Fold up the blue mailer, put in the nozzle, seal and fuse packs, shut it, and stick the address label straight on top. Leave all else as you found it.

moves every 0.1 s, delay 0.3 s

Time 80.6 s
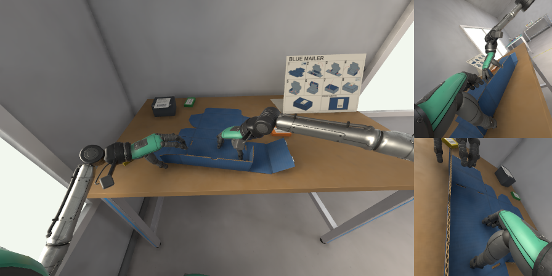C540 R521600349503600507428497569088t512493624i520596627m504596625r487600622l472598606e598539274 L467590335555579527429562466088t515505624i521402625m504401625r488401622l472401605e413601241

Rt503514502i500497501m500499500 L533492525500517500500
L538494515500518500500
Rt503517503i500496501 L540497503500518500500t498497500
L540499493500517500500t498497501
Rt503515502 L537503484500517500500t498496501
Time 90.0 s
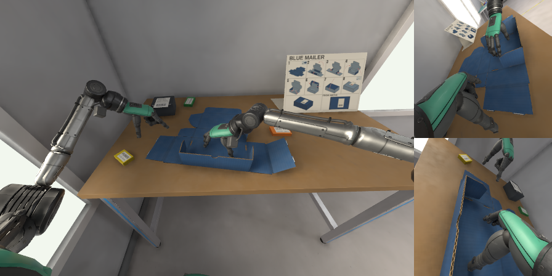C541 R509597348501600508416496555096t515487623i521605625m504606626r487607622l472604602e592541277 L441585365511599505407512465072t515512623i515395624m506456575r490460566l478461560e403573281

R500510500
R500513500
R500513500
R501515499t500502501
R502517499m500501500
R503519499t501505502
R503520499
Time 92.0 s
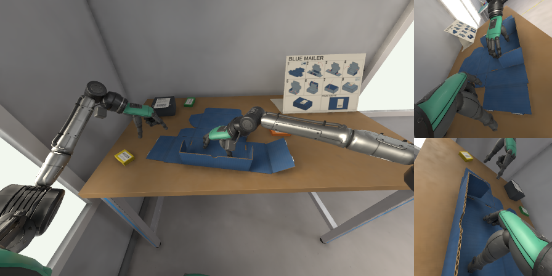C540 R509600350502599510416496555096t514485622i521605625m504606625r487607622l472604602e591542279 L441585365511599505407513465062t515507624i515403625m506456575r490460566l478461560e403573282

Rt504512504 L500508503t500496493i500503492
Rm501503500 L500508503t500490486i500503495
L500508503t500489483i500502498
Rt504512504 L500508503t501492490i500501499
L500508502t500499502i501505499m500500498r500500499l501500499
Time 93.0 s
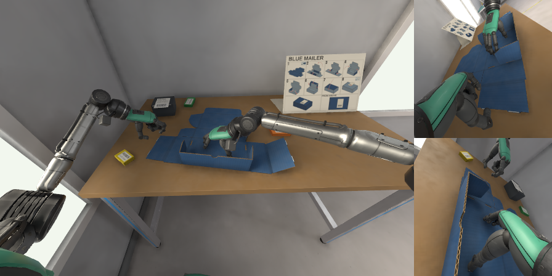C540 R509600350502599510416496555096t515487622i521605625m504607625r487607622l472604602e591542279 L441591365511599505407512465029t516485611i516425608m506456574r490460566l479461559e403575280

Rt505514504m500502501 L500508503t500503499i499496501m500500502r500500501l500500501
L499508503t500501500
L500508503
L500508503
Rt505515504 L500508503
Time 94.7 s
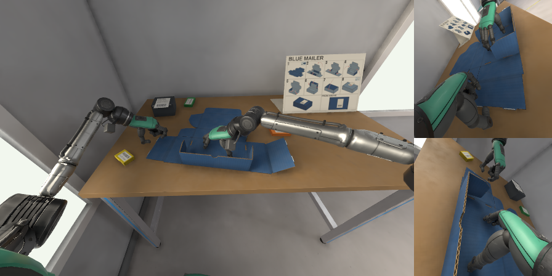C540 R509600350503600510416497555096t515486622i521605625m504607625r487607622l472604602e591542279 L441598365511599505407513465027t516482607i516424607m506456575r490460566l479461559e403578279

hold
Rm500501501
hold
Rt505519504i500502499 L499509503
L499518503
L499519502
Ri500502499m500501501 L500512503
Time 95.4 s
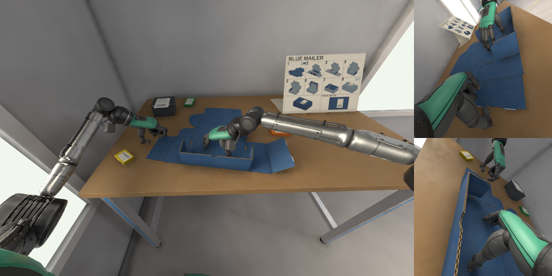C540 R509600350502599510416497555096t515487623i521605625m504607625r487607622l472604602e591542279 L441598365511599505407512465027t516482607i516424607m506456575r490460566l479461559e403577279

Ri500503499 L500505503
hold
Ri500504499m500500502 L500503503
Rt505520504i500502499 L500504503
Ri500499500
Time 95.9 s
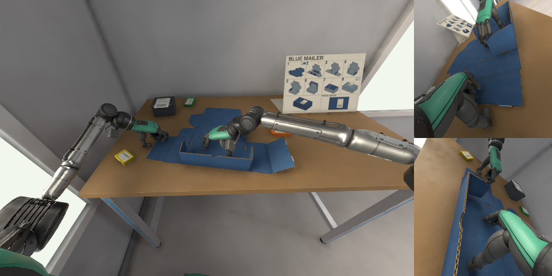C540 R509600350503600510416497554096t515487623i521604625m504607625r487607622l472604602e591542279 L440604365511599505407512465027t516482607i516424607m506456575r490460566l479461559e404579278

Rt505520505m500500501
hold
Lt499500500
hold
Rm500499500 L503503503
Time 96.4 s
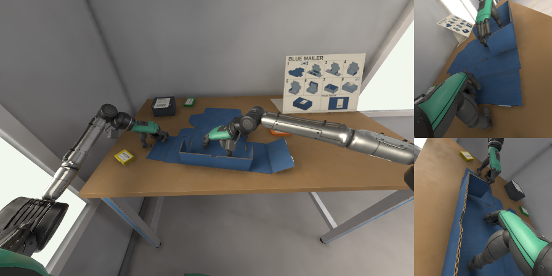C540 R509600350502599510416496554096t515487623i521606624m504607626r487607622l472604602e591542279 L440604365511599505407512465027t516482607i516424607m506456575r490460566l479461559e404579278

L508503502t501501500
L509503501499500500500t501501500
L507503502
Rt505519504 L505503502
Lt503499499
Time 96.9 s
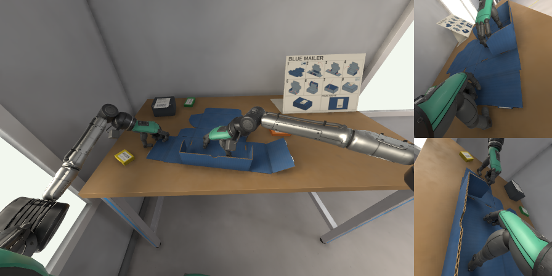C540 R509600350502599510416496554096t515488623i521605624m504607625r487607622l472604602e591542279 L442604365511599505407512465027t515482607i516424607m506456575r490460566l479461559e404579278

Rt506519504 L502504502t503498499
Lt504498499
L503503502t504498499
Rm501500502 L504503502t504498499
hold
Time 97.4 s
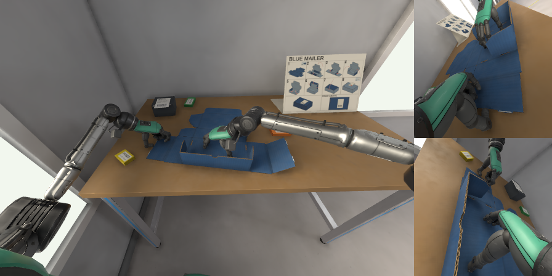C540 R509600350503599510416497555096t515486622i521605624m504606625r487607622l472604602e591542279 L443604365511599505407512465029t514484607i516424607m506456575r490460566l479461559e405580278

Rt506521505 Lt504497499
L504502502
L504500502t505497498
L503498502
L504497502
Rt505521505 L504497502t505497498
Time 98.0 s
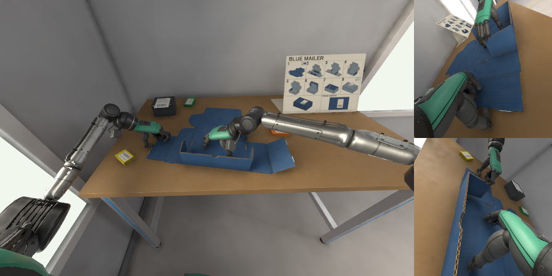C540 R509600350502599510416496554096t515487623i521605624m504606625r487607622l472604602e591542279 L443604365511599505407512465028t515483607i516424607m506456575r490460566l479461559e405580278

L504497502
L504497502t506498498
Rt505521505 L504497502
L504498502
L504499502
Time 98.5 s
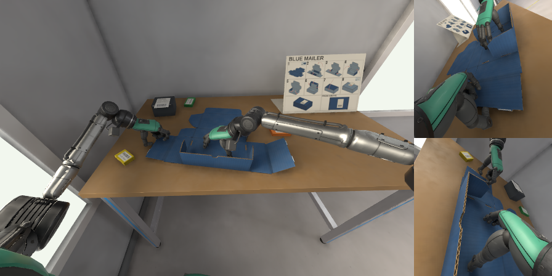C540 R509600350502599510416496554096t515487623i521605624m504606625r487607622l472604602e591542279 L443601365511599505407512465027t515482607i516424607m506456575r490460566l479461559e404579278

L504499502
Rm500500501 L503499502
Lt504500499
hold
hold
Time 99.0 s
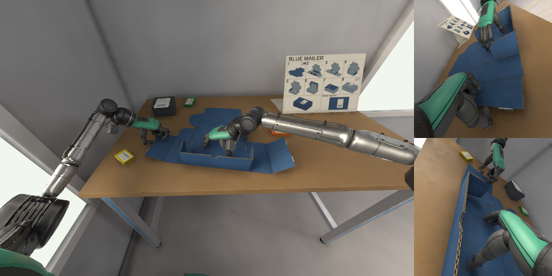C540 R509600350502599510416496555096t515487623i521605624m504606625r487607622l472604602e591542279 L443599365511599505407512465026t517481606i516424607m506456575r490460566l479461559e404578279

L507495501t503501499
Rt505520504 L512488500
L515484500t502501499
L517485500
L519488499
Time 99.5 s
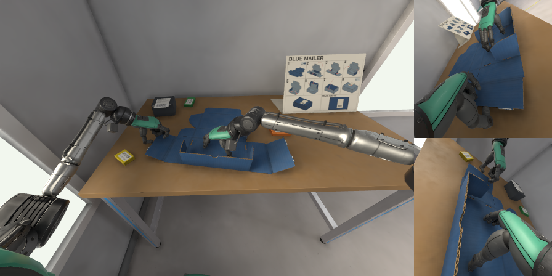C540 R509600350502599510416496554096t515487623i521605624m504606625r487607622l472604602e591542279 L443597365511599505407512465027t517482606i516424607m506456575r490460566l479461559e404578279

L520490499t503500499
Rm501500500 L522493499
L523496499
L523499499
Rt506521505 L521502499t502502500
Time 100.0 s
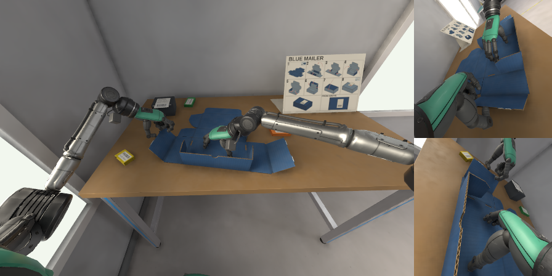C540 R509600350502599510416497554096t515487623i521605624m504607625r487607622l472604602e591542279 L451588364511599505407512465027t516482606i516424607m506456575r490460566l479461559e405576282

L514504500
L507505501t502503500
hold
Rm500498501 L498503502t502504500
Rt505520504m500498502 L485492501t501504500
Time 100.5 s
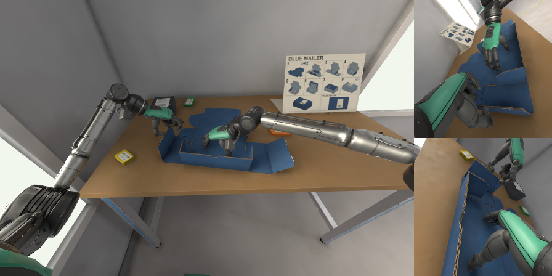C540 R509600350503600509416497555096t515488623i521605624m504607624r487607622l472604602e590542279 L459586362511599505407512465026t517481606i516424607m506456575r490460566l479461559e408577284

Rt505519504 L475480502
L486481519500498499500t499501500
Rm500498502 L505492538500497499500t498499499
L519501550500496500500
L522502552500496500500
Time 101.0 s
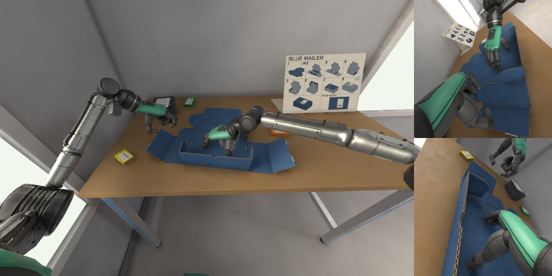C540 R509600350503600510416497555096t515487623i521605624m504607625r487607622l472604602e591542279 L453580362511599505407512465029t518484607i516424607m506456575r490460566l479461559e406575283

L522502552500496500500t499500500
Rm500498501 L520503550501496500500
L515511538501497500500
L510522524501498500500
Rt505520505 L504532513
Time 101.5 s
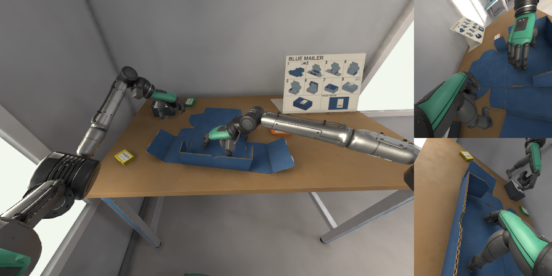C540 R509600350502599510416497554096t515487623i521605624m504607625r487607622l472604602e591542279 L462579385512599505410513459027t516483606i516424607m506456575r490460566l479461559e419565298

L501536507501499500500
L500538504
L500535503
L500524503
hold
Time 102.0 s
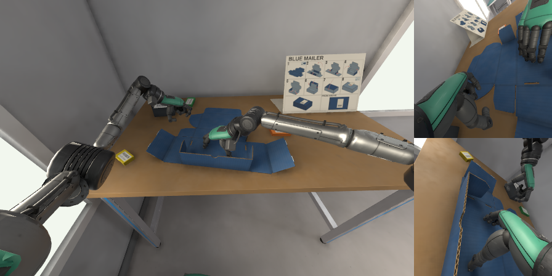C540 R509600350502599510416496554096t515488623i521605624m504607625r487607622l472604602e591542279 L466591392512599506411514457028t516483606i516424607m506456575r490460566l479461559e428562302

Rt505519504
Rt505518504
Rm500497501
L500504503
L500512503
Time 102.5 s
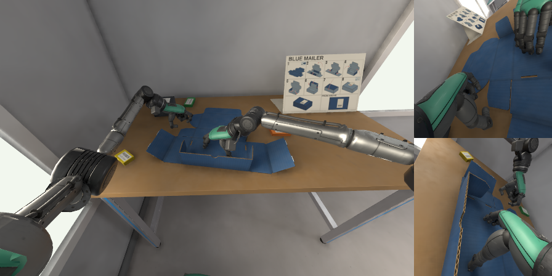C540 R509600350502599510416497554096t515487623i521605624m504607625r487607622l472604602e591542279 L466598392512599507411514457028t516483606i516424607m506456575r490460566l479461559e428565301

L500520502
L500518502
hold
Rt506520505m501498502 L501502503
hold
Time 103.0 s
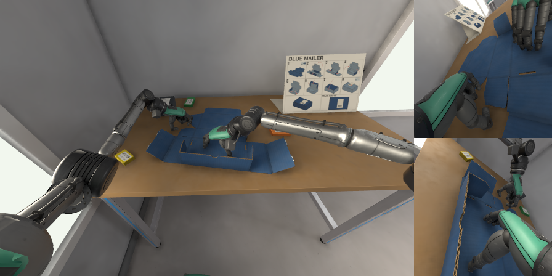C540 R509600350503600510416497554096t515487623i521605624m504606625r487607622l472604602e591542279 L466603392512599506411514457028t516483606i516424607m506456575r490460566l479461559e429566300

hold
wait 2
L500503502
L504504502
Rt505518504 L509504501
L509503502
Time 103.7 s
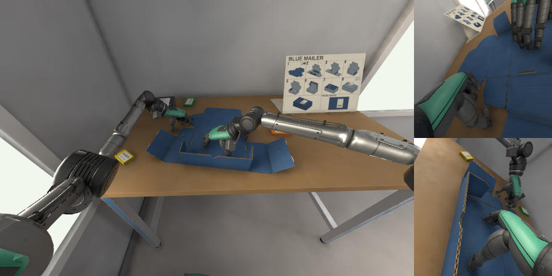C540 R509600350502599510416496554096t515488623i521605624m504607625r487607622l472604602e591542279 L466603392512599507411514457028t516483606i516424607m506456575r490460566l479461559e429567300

Rm500497501 L505503502
L503502503
L503503502
L503502502
L502503502
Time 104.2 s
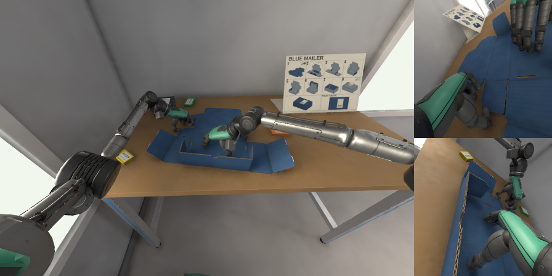C540 R509600350502599510416497554096t515487623i521605624m504606625r487607622l472604602e591542279 L469603392512599507411514457028t516483606i516424607m506456575r490460566l479461559e430568300

L503502503
L503502503
L503502502
Rt505520504 L503502502
L503501502
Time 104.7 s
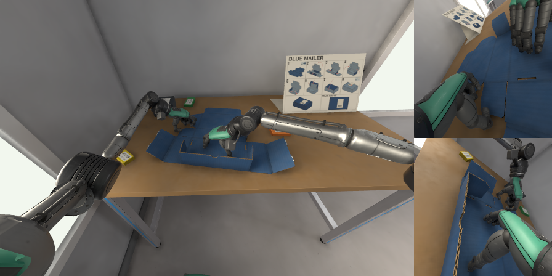C540 R509600350502600510416497554096t515487623i521605624m504606625r487607622l472604602e591542279 L470603392512599507411514457028t516483606i516424607m506456575r490460566l479461559e430568300

Rt505520505m500498502 L503499503
L502498502
L502498502
L502498502
L503498503
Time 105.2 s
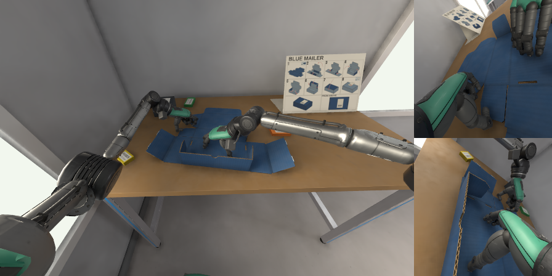C540 R509600350503600510416497554096t515487623i521605624m504606625r487607622l472604602e591542279 L472602391512599507411514457028t516483606i516424607m506456575r490460566l479461559e431568300

L503498503
L503498503
Rt505518504m500497501 L503499502
L503499502
L502500502
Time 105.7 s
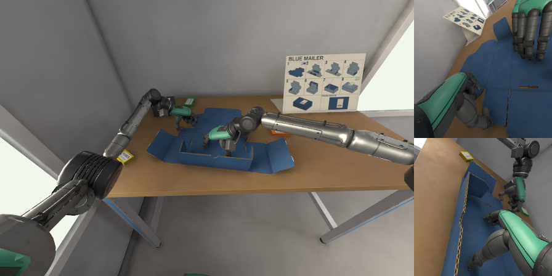C540 R509600350502599510416496554096t515488623i521605624m504607626r487607622l472604602e591542279 L473600391512599507411514457028t516483606i516424607m506456575r490460566l479461559e431568300

Rt505518504 L502499503
L502501503
hold
Rm501498501
Rt505519504
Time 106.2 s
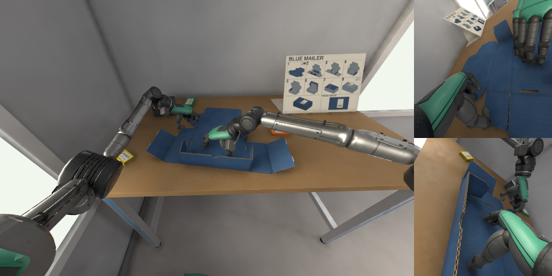C540 R509600350502599510416497554096t515487623i521605624m504606625r487607622l472604602e591542279 L475598391512599507411514457028t516483606i516424607m506456575r490460566l479461559e431568300

L498502503
L489498504
L480496506
Rt505520505 L478501507
L482509505
L490510504
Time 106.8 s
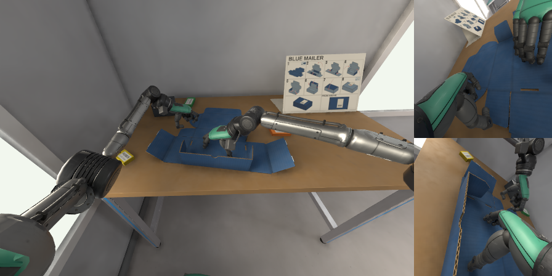C540 R509600350503600510416497555096t515487623i521605624m504607625r487607622l472604602e590542279 L472597391512599507411514457028t516483606i516424607m506456575r490460566l479461559e430567300

hold
hold
Rt505519504 L500502503
Rt505518504
hold
L500504503
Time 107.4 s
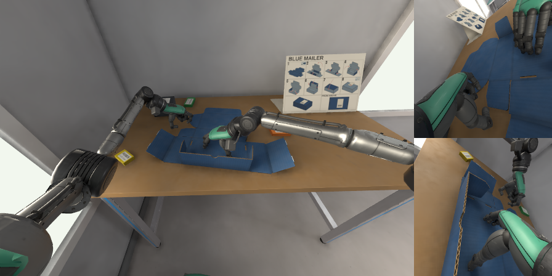C540 R509600350502599510416497555096t515488623i521605624m504607625r487607622l472604602e591542279 L466598392512599507411514457028t516483606i516424607m506456575r490460566l479461559e428566300

L500512503
L500520503
L500518503
L500510503
hold
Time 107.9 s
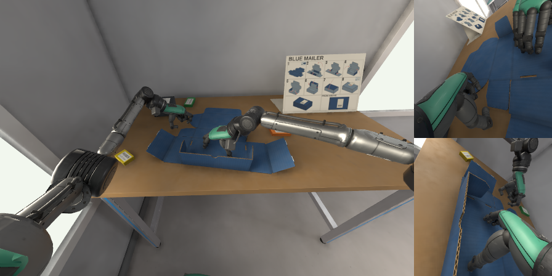C540 R509600350503600510416497555096t515487623i521605624m504607625r487607622l472604602e591542279 L466600392512599507411514457028t516483606i516424607m506456575r490460566l479461559e429566300

L500504502
hold
L500504503
hold
Rm500498501
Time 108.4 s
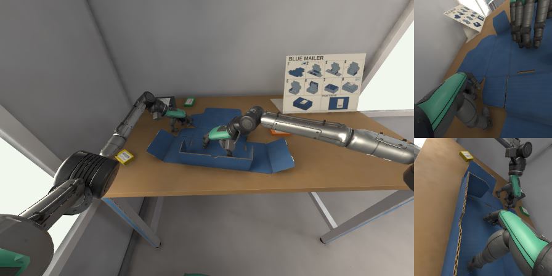C540 R509600350503600510416497555096t515487623i521605624m504606625r487607622l472604602e591542279 L466604392512599507411514457028t516483606i516424607m506456575r490460566l479461559e429567300

Rm500498502
Rt505518504
L501503502
Rt505517504 L505503502
L509504501t501500500
Rt505516504 L509504501
Rm500498501 L507504502
Rt505515504 L505504503
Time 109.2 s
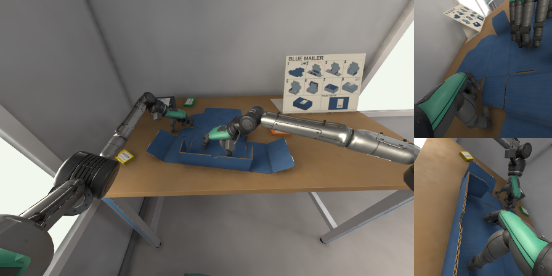C540 R509600350502599510416497554096t515487623i521605624m504606626r487607622l472604602e591542279 L467604392512599507411514457028t516483606i516424607m506456575r490460566l479461559e429568300

L504504503t503498499
L503504502
Lt504497499
Rm501500501
hold
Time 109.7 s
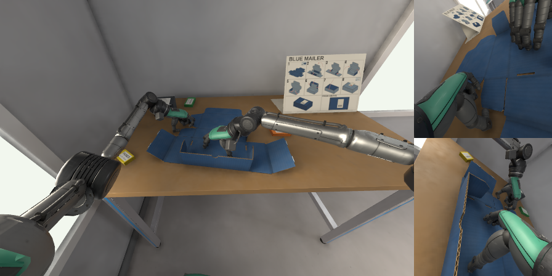C540 R509600350502599510416496554096t515486622i521605624m503605625r487607622l472604602e591542279 L468604392512599507411513457029t514484607i516424607m506456575r490460566l479461559e430568300

Rt505515504 Lt504498499
Lt505498499
Rm501501501 L504502503
L504500503t505497499
L504498502
Rt505515504 L504497502
L504497502
Rm501502500 L504497502
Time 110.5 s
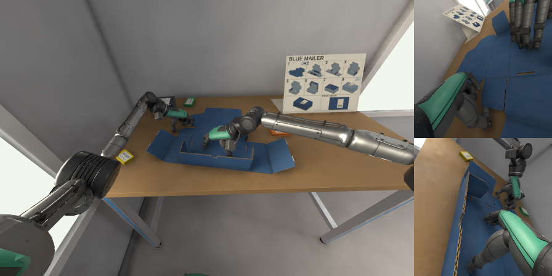C540 R509600350502599510416496555096t515486622i521605624m504605625r487607622l472604602e591542279 L468604392512599507411513457028t516483607i516424607m506456575r490460566l479461559e430568300

L504497502t504498498
L504497502
Rt505514504m501502501 L504498502
L504498502
L504499502
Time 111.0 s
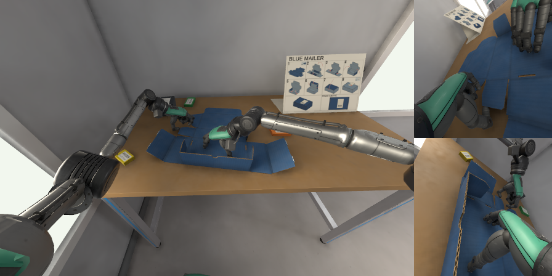C540 R509600350502599510416497555096t515486622i521605624m504606625r487607622l472604602e591542279 L468601392512599507411514457027t516482606i516424607m506456575r490460566l479461559e429567300

L503499502t503500499
hold
Rm500503501
hold
Lt502501500
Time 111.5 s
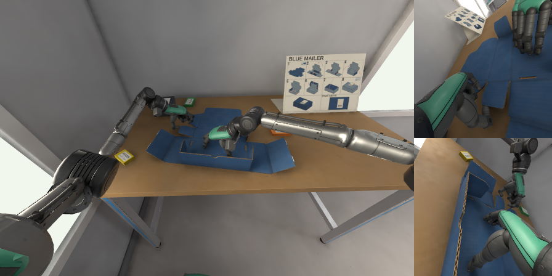C540 R509600350502599510416496555096t515487623i521605624m504606625r487607622l472604602e591542279 L468599392512599507411514457026t517481606i516424607m506456575r490460566l479461559e429567300

L504502502
L507495502t502502500
Rt505514503 L511489501
L514485500
L516486499t502500499
Rt505515504 L519488499
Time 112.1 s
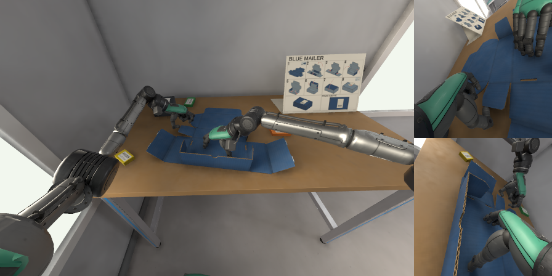C540 R509600350502599510416496555096t515487623i521605624m504606625r487607622l472604602e591542279 L469597392512599507411514457028t517483607i516424607m506456575r490460566l479461559e429566300

L518491500
Rt505513503m501504500 L504496503
Rt505512503 L488502506
L479509508
L479516507t499501500
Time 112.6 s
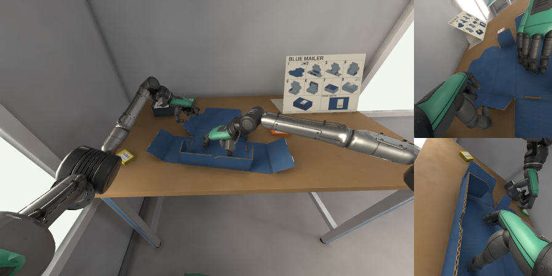C540 R509600350502599510416497555096t515487623i521605624m504606626r487607622l472604602e591542279 L475589391512599507411514457027t516482606i516424607m506456575r490460566l479461559e431565302

L485523505t498500500
Rm500503500 L489525505
Rt505511503 L494527504
L498526503
L505518502
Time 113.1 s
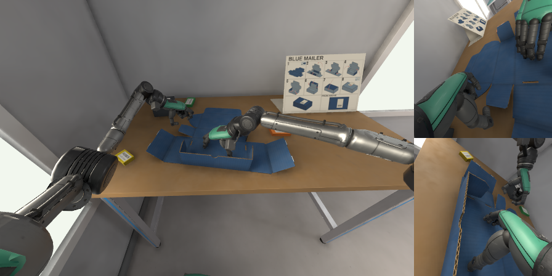C540 R509600350503600510416497555096t515487622i521605624m504607625r487607622l472604602e591542279 L467595392512599506411514457027t517483606i516424607m506456575r490460566l479461559e429565301

L512508501
Rt505511503 L517504500
L518501499
L520490500501500498500
Rt504510503m500504501 L523479500502499496500
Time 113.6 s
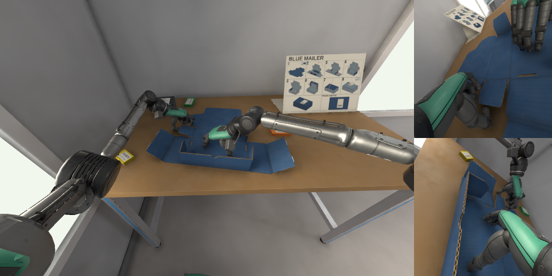C540 R509600350503600510416497555096t515486622i521605624m504606625r487607622l472604602e591542279 L469603392512599506411514457027t517482606i516424607m506456575r490460566l479461559e430567300

L527475499503498493500
L529478498504498491500
Rt504510502 L533485497504498489500
L535493497504498490500
Rt504509502 L536505496504498491500
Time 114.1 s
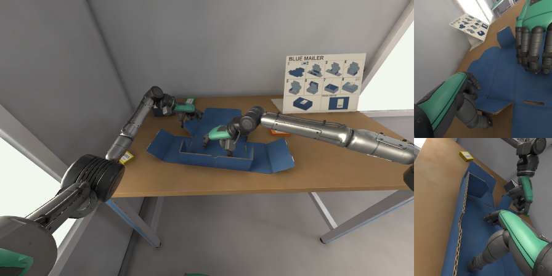C540 R509600350502599510416497554096t515486622i521605624m504606625r487607622l472604602e591542279 L479595391517598510412520456027t516482606i516424607m506456575r490460566l479461559e432570299

Rm500505500 L534515497503498493500
L529526498
L522529500t500501500
Rt505507502 L512522501
L504511502
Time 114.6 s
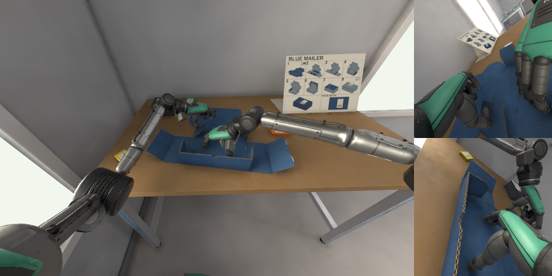C540 R509600350502600510416497555096t515487622i521605624m504607626r487607622l472604602e591542279 L498593388532593518419537455027t516482606i516424607m506456575r490460566l479461559e436578295

hold
Rt505507501 L500501503
Rt505507501 L500485503
Rt504507501 L500465503
Rt504506501 L496453504500500501500
Rt504505501m500502500 L490455504500501502500
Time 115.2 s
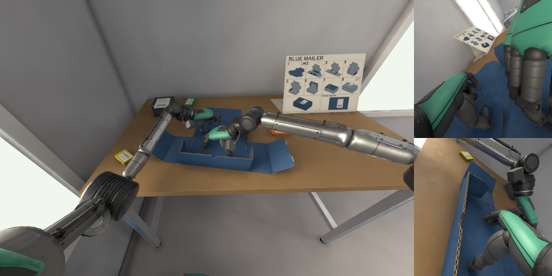C540 R509600350502599510416497554096t515486622i521605624m504606626r487607622l472604602e591542279 L503599387532593518419537455028t516483606i516424607m506456575r490460566l479461559e439580294

Rt504505501 L485469503502505505500
L483483501505510508500
Rt504506501 L482492500507512509500
Rm500502500 L481493500508513510500
Rm500501500 L482492500508513510500
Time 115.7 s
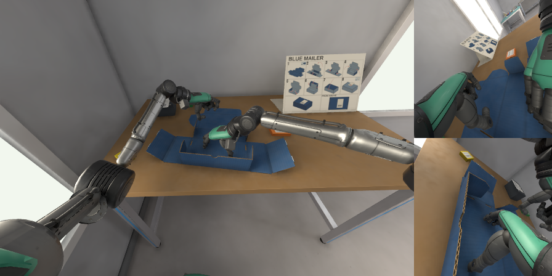C540 R509600350503600509416497554096t515486622i521605624m504608625r487607622l472604602e590542279 L499579387530593519417535458028t516483607i516424607m506456575r490460566l479461559e437573298

L482492500508512510500
L482493499508512510500
R502522499t504507502 L482493499508513510500
Rm501500501 L482493500508513510500
L481493500508512510500
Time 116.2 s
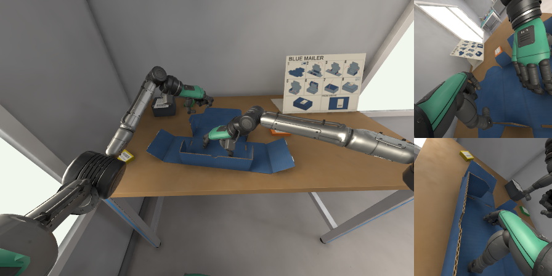C540 R509600350503600509416498554096t515486621i521605624m504608624r487607622l472604602e590542279 L490574386519594528405524482028t516483607i516424607m506456575r490460566l479461559e432568300

Rm501500502 L482493500507512510500
L483494500507511510500
Rm501500502 L489496501504507506500
L496500502501503503500
Rm501499501 L500502503
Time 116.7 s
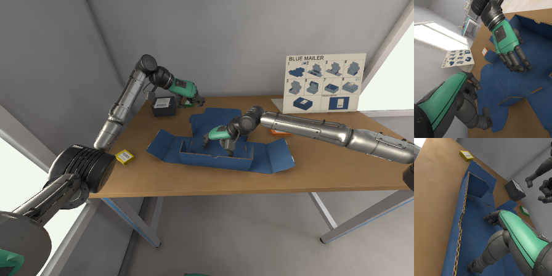C540 R509600350503600509416497555096t515486621i521605624m504607625r487607622l472604602e591542279 L480569384509592539400507506028t516483607i516424607m506456575r490460566l479461559e428563301

hold
Rt504506501
Rm501499501
hold
Rt504507502
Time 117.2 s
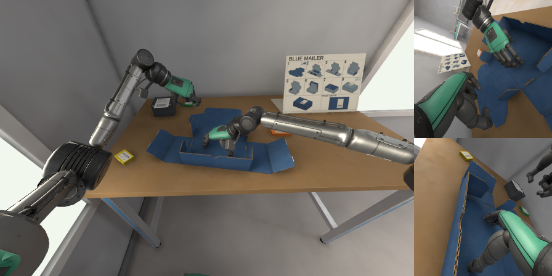C540 R509600350503600510416497555096t515486621i521605624m504607625r487607622l472604602e591542279 L477567384506591542401501513028t516483607i516424607m506456575r490460566l479461559e426561302

Rm501498501
hold
Rm501498501
hold
hold
hold
Rt504507501m501498501
hold
hold
Rt504506501m501497501
hold
hold
Rm501496502
hold
hold
Rt504507502
Rm501495502
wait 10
Rm501495501
hold
hold
hold
hold
hold
hold
Rm501494502
hold
Rt504507501
hold
hold
hold
Rt504507502
hold
Rm501493502
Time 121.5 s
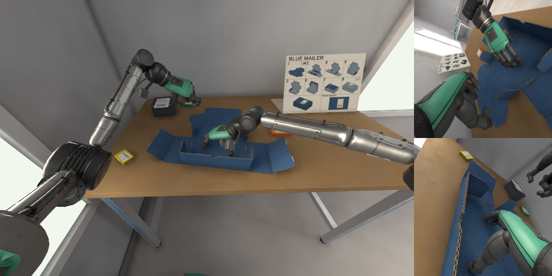C540 R509600350502600510416497554096t515485621i521605624m504607625r487607622l472604602e591542279 L477567384506591542401501513028t516483607i516424607m506456575r490460566l479461559e426561302

hold
Rt504508502
hold
Rt504508502
Rt504508502
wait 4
Rm501493503
hold
hold
Lt500500502i499498504
Lt502506510i498491512
Rm501493501 Lt502515516i499480516
Lt500524514i500475511
Lt497522507i501484505
Lt500514501
